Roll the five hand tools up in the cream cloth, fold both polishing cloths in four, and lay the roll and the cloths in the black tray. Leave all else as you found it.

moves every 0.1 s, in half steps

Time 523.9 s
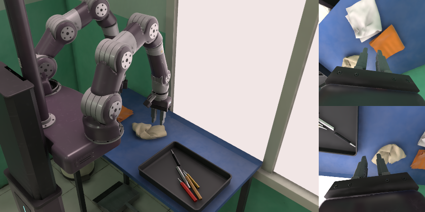C535 R503731542496600497407498538029e489612517 L453736586491599493500507600027e440614575

R524496479497474502500 L531500501499536493500
R522496480497474502500 L530502499499536493497
R516496485498474501500 L532504498499536496500
R511498489501474502500 L532504498499536496500
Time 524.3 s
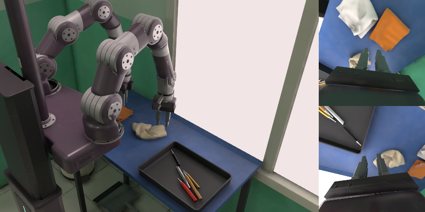C535 R508730539495600495402496521029e492612515 L460737586493600494524508597024e443616573

R508498491501474502500 L529506498499536493500
R508498491501474502500 L530506497499536493500
R508498491501474502500 L530510497499536496500
R508498491501474502500 L530514497500536497500
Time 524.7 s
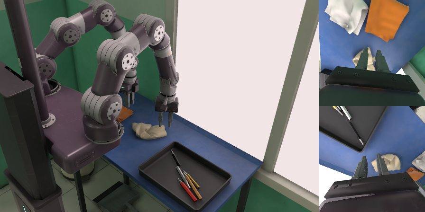C535 R510730537495600495400494498029e494612514 L468739585495600495553507584024e446619572

R508498491500474503500 L532516495502536496500
R508498491500474503500 L529518495502536496500
R509498493501474502500 L529518495502538496500
R509498493501474502500 L529520495502538496500
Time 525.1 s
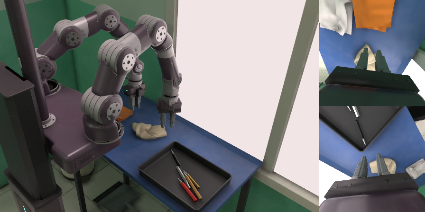C535 R513730535494600495403493478029e495612513 L475743584496600497575505566024e450624570

R509498493501472502500 L529520495500536497500
R509500493501472502500 L529520495500536497500
R509500493501474502500 L529520495502536496500
R508498491501474502500 L529520495502536496500
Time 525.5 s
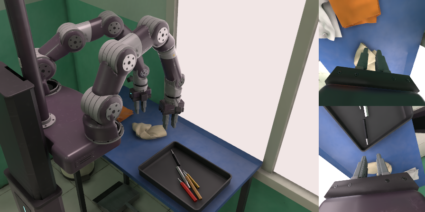C535 R515730534493600494410491458029e497612512 L481748584497600498590503543024e454630569

R508498491501474502500 L529520495502536496500
R507498492501474502500 L529520495500536497500
R508498494500474500500 L528520496500536497500
R508498494498476501500 L525518496502532496500
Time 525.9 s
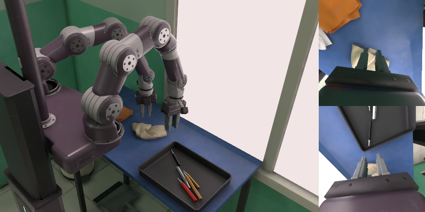C535 R517730532493600494418491443029e498612511 L487752583498600499598502520024e457636567

R505498493500482503500 L519512495502524496500
R502498496501490502500 L510506497500516497500
L504502499
hold
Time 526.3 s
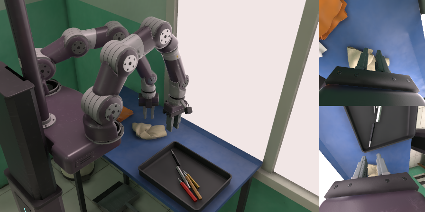C535 R518730532493599493426490434029e499613511 L491755582500600500600500503024e458639567

hold
hold
R500498500
hold
L499502498500502500500
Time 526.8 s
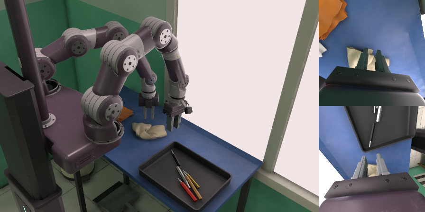C535 R519730532493599493426490434029e499613511 L491755582500600500600500504024e458639567

L497506500
L497514500500504503500
L500520500500506503500
L500522500500508503500
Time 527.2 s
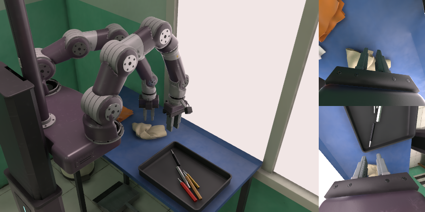C535 R518730532493599493425490434029e499613511 L491759582498600500600502501024e459642567

L499522498501506502500
L496516498501504502500
L499508498501504502500
hold
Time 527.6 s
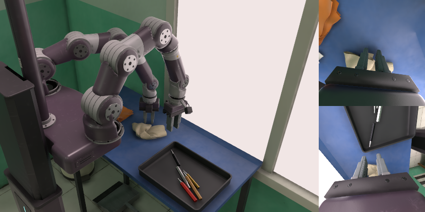C535 R519730532493599493425490434029e499613511 L491762582496600500600504496024e460646567

L497500500
hold
hold
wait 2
L499500498
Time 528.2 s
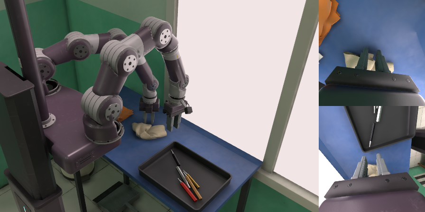C535 R519730532493599493425490434029e499613511 L491763582496600500600504496024e460646567

hold
L499502498
L497504500
L497504500
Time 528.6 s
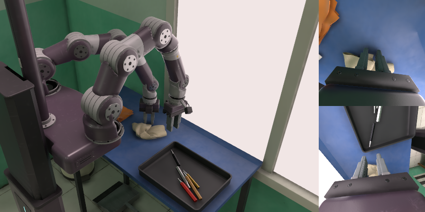C535 R519730532493599493425490434029e499613511 L491764582496600500600504496024e460647567

L498502501
L497502500500500500496
L494504499
L494502499500500500495
